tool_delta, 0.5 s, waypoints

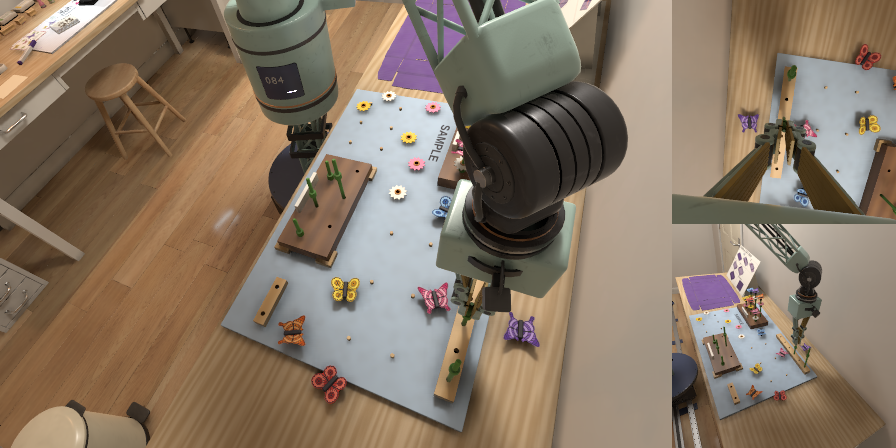R 125 577 206, 0 100 0, -92 0 40, 7. Base. Camera 1531, -13 83 54, 99 15 0

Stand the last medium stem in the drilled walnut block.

R500500483500500500497 B500500500
